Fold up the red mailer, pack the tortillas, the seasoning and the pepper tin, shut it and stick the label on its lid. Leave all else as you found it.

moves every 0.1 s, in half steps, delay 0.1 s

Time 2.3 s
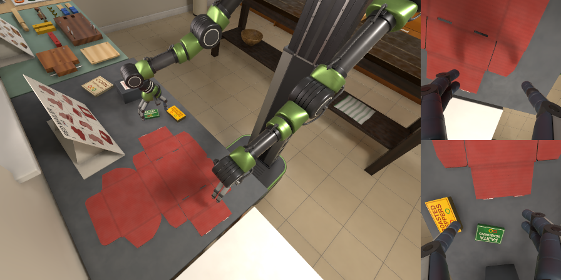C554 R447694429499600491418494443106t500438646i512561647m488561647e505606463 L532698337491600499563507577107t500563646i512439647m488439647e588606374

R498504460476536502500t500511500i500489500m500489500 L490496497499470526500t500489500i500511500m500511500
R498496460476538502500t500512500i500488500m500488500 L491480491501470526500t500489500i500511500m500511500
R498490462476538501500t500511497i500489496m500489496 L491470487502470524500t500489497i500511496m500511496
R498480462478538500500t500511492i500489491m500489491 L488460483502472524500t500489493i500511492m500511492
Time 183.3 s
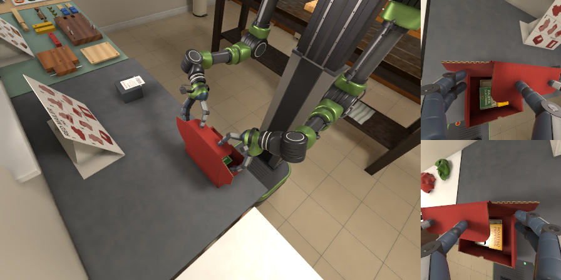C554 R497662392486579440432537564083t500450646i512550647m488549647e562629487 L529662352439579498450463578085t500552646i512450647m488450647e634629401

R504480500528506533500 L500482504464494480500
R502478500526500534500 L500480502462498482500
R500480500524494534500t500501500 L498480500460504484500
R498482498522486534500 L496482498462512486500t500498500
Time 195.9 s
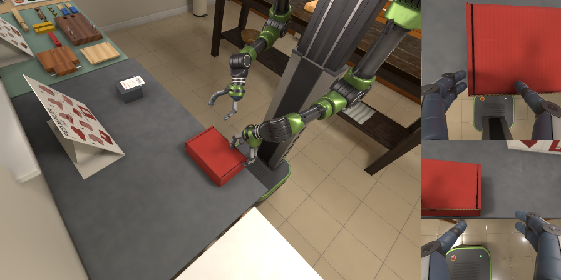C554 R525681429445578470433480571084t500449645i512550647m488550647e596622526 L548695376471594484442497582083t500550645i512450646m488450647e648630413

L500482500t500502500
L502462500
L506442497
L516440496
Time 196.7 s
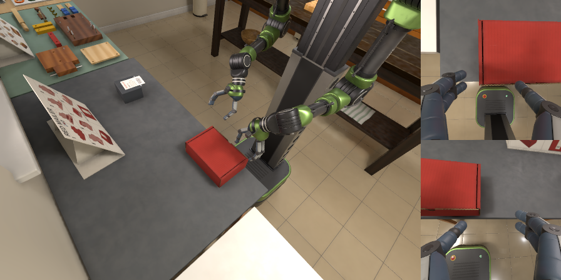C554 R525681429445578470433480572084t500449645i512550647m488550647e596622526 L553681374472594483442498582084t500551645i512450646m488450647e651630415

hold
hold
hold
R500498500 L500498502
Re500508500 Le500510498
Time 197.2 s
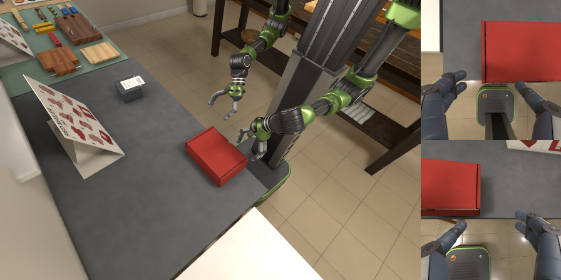C554 R525681429445578470433480572084t500449645i512550647m488550647e596622526 L554680373472594483442498582084t500551645i512450646m488450647e652629416

Re500516502 Le498518498
hold
Re500512502 Le498514500
R502500502 L502500500
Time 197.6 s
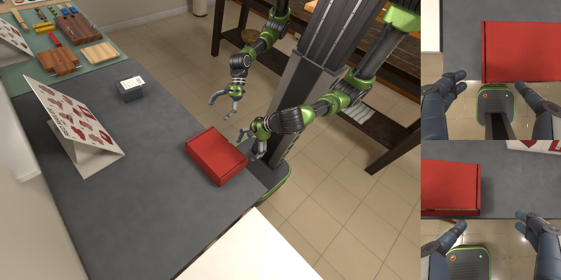C554 R525681429445578470433480572084t500449645i512550647m488550647e596624526 L553680373472594483442498582084t500551645i512450646m488450647e652632415

hold
hold
hold
R458500504511490505500t500507500i500493500m500493500 Lt500493500i500507500m500506500
R416502507519478510500t500513500i500488500m500488500 Lt500488500i500513500m500511500
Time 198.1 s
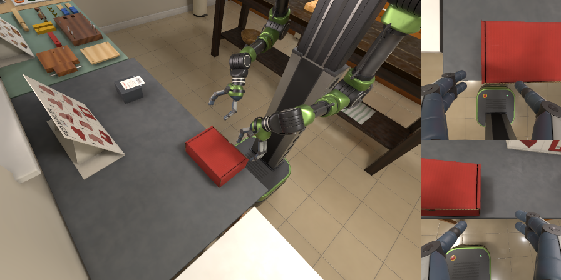C554 R525681429445578470433480572084t500449645i512550647m488550647e596624526 L554680373472594483442498582084t500551645i512450646m488450647e652632415

R385506516524470516500t500513500i500488500m500488500 Lt500488500i500513500m500512500
R378512529524468518500t500512500i500488500m500488500 Lt500488500i500512500m500512500
R380516545522468520500t500512500i500488500m500488500 Lt500488500i500512500m500512500
R385516558518468522500t500512500i500488500m500488500 Lt500488500i500512500m500512500
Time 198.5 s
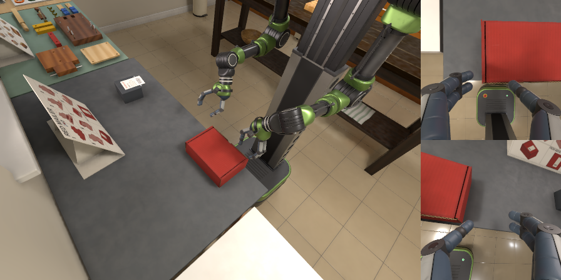C554 R508682431443577471425466557058t500462645i512537647m488538647e593629512 L554680373472594483442498582058t500538645i512463646m488462647e652632415

R393516570515470525500t500512500i500488500m500488500 Lt500493500i500507500m500508500
R400514579513470529500t500503500i500497500m500497500 Lt500493498i500505499m500506498
R407514588511472531500t500511497i500491498m500491498 Lt500497500i500503500m500504500
R411514594510472535500t500502500i500498500m500498500 Lt500494499i500505499m500505499
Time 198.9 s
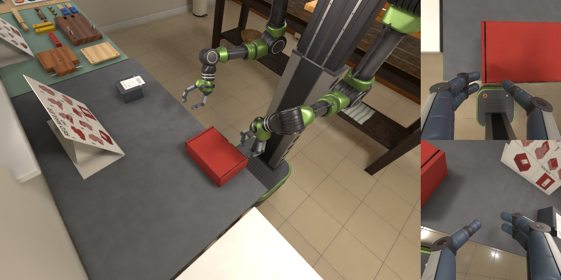C554 R487685442438571466422450537033t500475645i512525647m488525647e587632501 L553680373472594483442498582036t500527645i512474646m488473647e652632415

R416514599508474537500t500510497i500492498m500492498 Lt500486496i500511497m500511497
R422514605506476538500t500498502i500500501m500499501 Lt500498500i500502500m500502500
R425512606506480540500t500504499i500497499m500496499 Lt500504501i500498501m500498501
R427512608508482541500t500496502i500502501m500501501 Lt500508503m500496502
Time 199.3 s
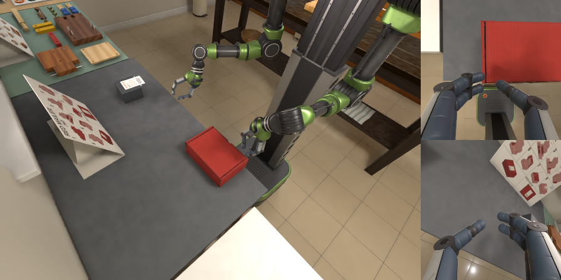C554 R471687459431558457429433522020t500482644i512519645m488520646e582633496 L553680373472594483442498582018t500516643i512481645m488481645e652632415

R427512608508484541500t500497501
R427512606510484541500m500502501
R422514603510484541500
R420516601513486543500
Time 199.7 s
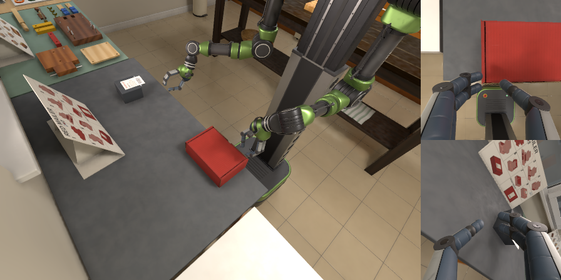C554 R457689478424542450447416512025t500479645i512521646m488520646e573633494 L553680373472594483442498582030t500524646i512477646m488477647e652632415

R413518596514488541500
R411520590518488540500
R405522576520486538500
R410524560522488534500
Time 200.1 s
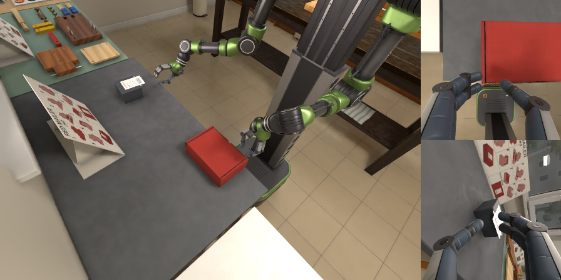C554 R441693495420525445470405501026t500478646i512521646m488521647e557632500 L553680373472594483442498582030t500524646i512477646m488477647e652632415

R439516536516492522500
R474506517
R496500502
hold
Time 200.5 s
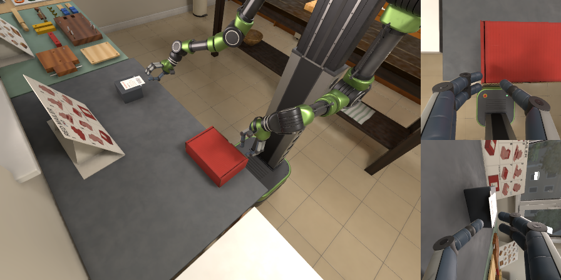C554 R428696504421517442486402490026t500478646i512521646m488521647e541627507 L553680374472594483442498582030t500524646i512477646m488477647e652632415

hold
hold
hold
R489504491
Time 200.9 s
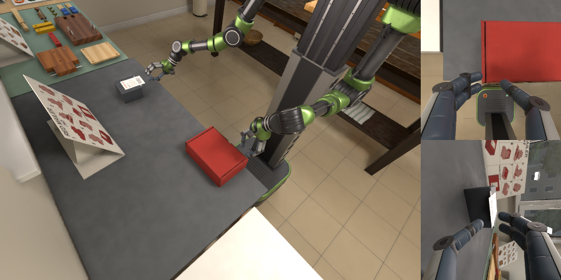C554 R429696503420518442486402490026t500478646i512521646m488521647e541627507 L554680373472594483442498582030t500524646i512477646m488477647e652632415

R476508480500500502500
R467508475
R467506473
R469502477500500500500
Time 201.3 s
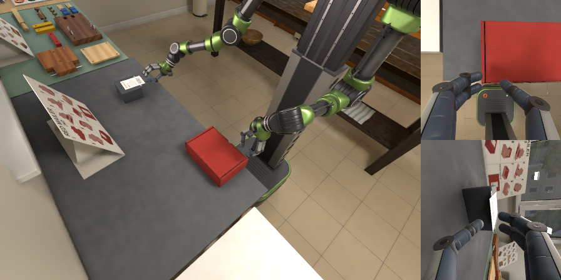C554 R425697501420517442486401490026t500478646i512521646m488521647e537625507 L553680373472594483442498582030t500524646i512477646m488477647e652632415

R476500478
R484498486
hold
hold
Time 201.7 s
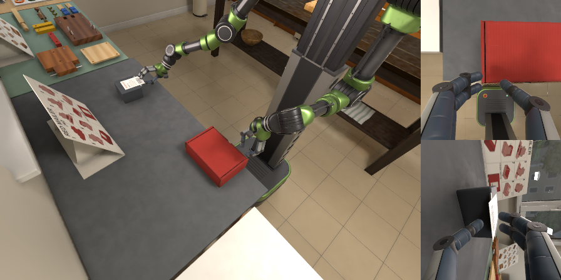C554 R419698497420517442486401490026t500478646i512521646m488521647e531623507 L553680373472594483442498582030t500524646i512477646m488477647e652632416

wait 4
R504498500
hold
hold
Rt500505500i500496500m500495500
hold
Rt500505500i500495500m500495500
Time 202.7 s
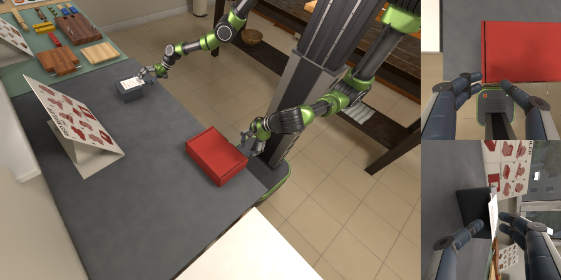C554 R419698497420517442486402490024t500479646i512520646m488520647e530622507 L553680373472594483442498582030t500524646i512477646m488477647e652632416

Rt500505500i500495500m500495500
Rt500505500i500495500m500495500
Rt500505500i500495500m500495500
Rt500505500i500495500m500495500
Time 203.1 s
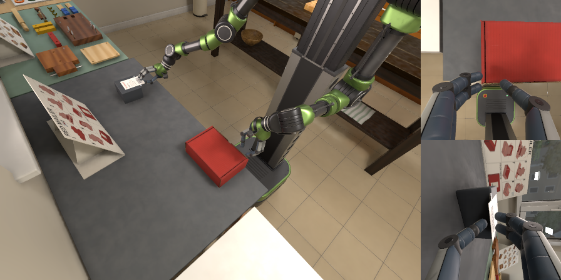C554 R419698497420517442486402490011t500486646i512514646m488514647e530622507 L553680373472594483442498582030t500524646i512477646m488477647e652632416

Rt500505500i500495500m500495500
Rt500505500i500495500m500495500
Rt500505500i500495500m500494500
Rt500501500i500498500m500499500
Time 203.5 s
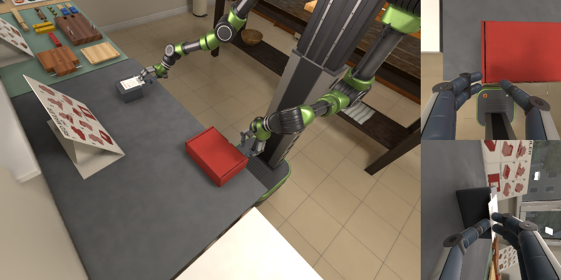C554 R419698497420517442486401490000t500492646i512509647m488509647e530622507 L553680373472594483442498582030t500524646i512477646m488477647e652632416

Rt500503498i500498499m500497498
Rt500505497i500497498m500495497
hold
Rt500506498i500495498
Rm500495498
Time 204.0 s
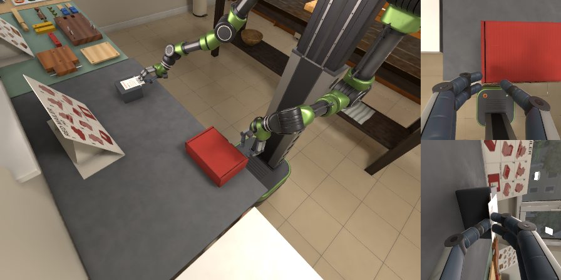C554 R419698497420517442486401490000t500493645i512508646m488508647e530622507 L553680373472594483442498582030t500524646i512477646m488477647e652632415

R502488500
R502474498
R500460498
R502454498
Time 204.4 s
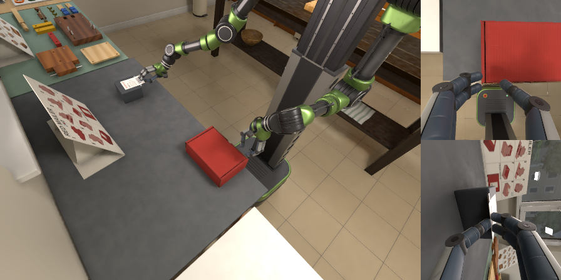C554 R419696497420517442486402490000t500494645i512508646m488508647e532623506 L553680373472594483442498582030t500524646i512477646m488477647e652632416

R504444500
R508434503
R513428509
R517424510500500500500
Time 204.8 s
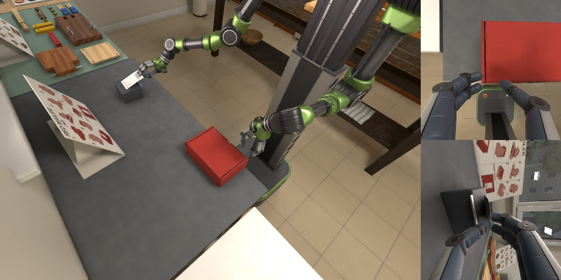C554 R419687497420518442486402490000t500494645i512508647m488507647e538626505 L553680373472594483442498582030t500524646i512477646m488477647e652632416

R524426514502500498500
R530430519502500496500
R528444519502500496500
R517466512
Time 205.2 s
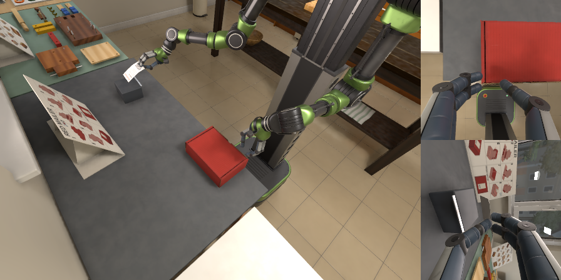C554 R423674499420520443484402488000t500494645i512508647m488507647e545629503 L553680373472594483442498582030t500524646i512477646m488477647e652632415

hold
hold
hold
R524500461 L499502492502498498500
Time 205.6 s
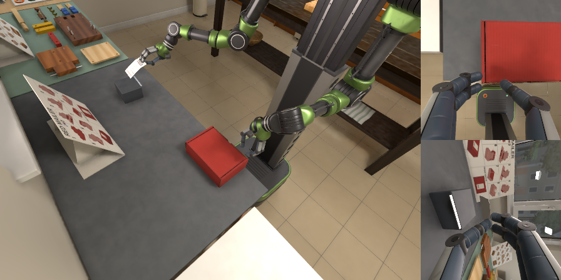C554 R425670501421521443483402488000t500494645i512508647m488507647e547629503 L553680373472594483442498582030t500524646i512477646m488477647e652632415

R546502423498498500500 L499504486504498496500
R564504397 L498506480503498494500
R567500392496498500500 L500508478505498493500
R567502392496496500500 L498508478505498491500
